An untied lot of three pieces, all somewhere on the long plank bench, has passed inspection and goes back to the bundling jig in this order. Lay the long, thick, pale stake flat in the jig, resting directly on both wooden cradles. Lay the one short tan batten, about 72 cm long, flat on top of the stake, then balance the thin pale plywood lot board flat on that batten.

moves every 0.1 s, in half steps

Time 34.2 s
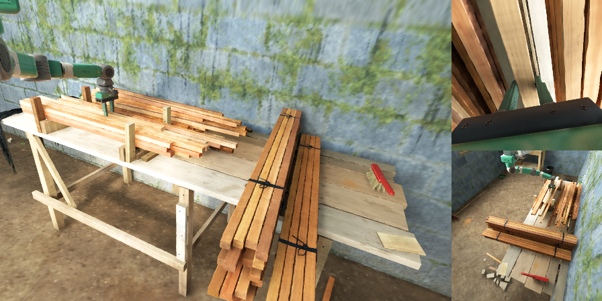C527 R354634590499600500458500409034e320562512

hold
R500498500500500500500
hold
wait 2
R500502500500500500518
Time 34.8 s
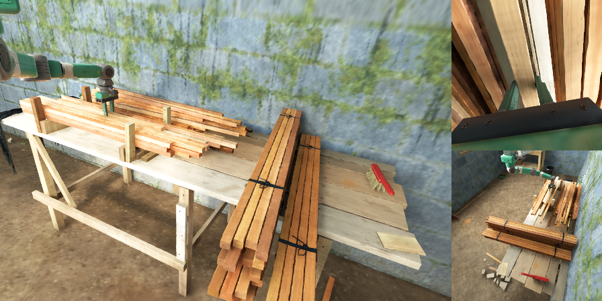C527 R354634590499600500458500409034e320562512

R500504500
R502504500500500498500
hold
hold
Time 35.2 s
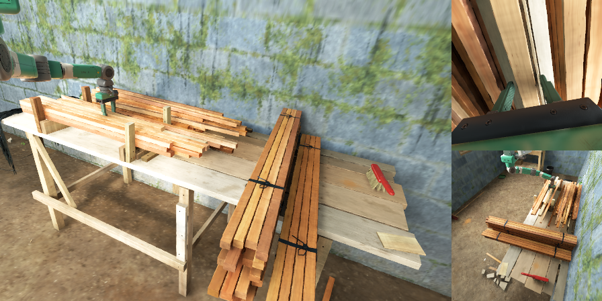C527 R354635590500600500458500409052e320562512

hold
R500496500
R500486500
R498470500
R500448500
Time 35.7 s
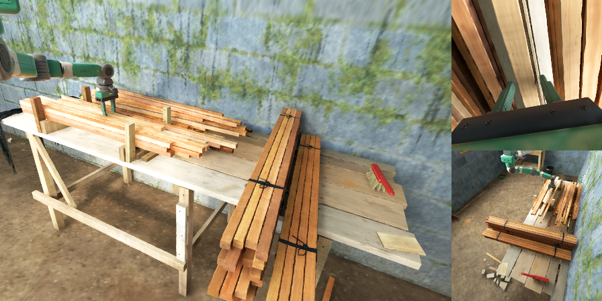C527 R354632590500600500458500409052e319561512

R500426500
R500408500e480454503
R498402500e482448503
R500408500e488450502
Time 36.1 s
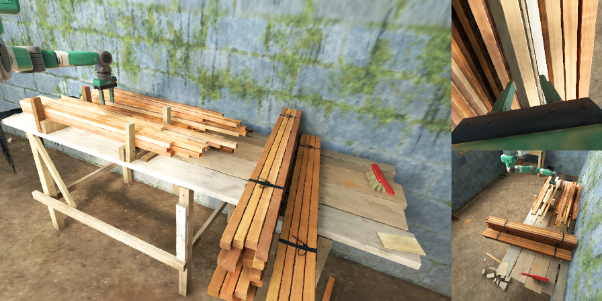C527 R354615590500600500458500409052e316553512

R500424500
R500448500500500500500
R500470500
R500486498
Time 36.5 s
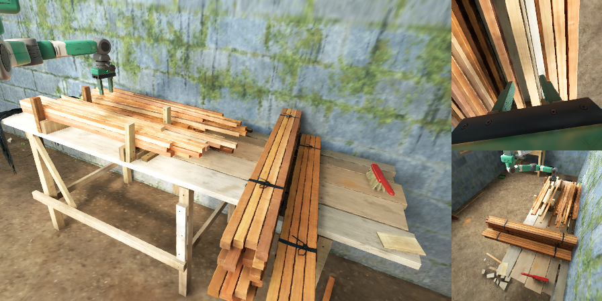C527 R354604590500600500458501409052e315547513

hold
hold
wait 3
R500502500
R500504500
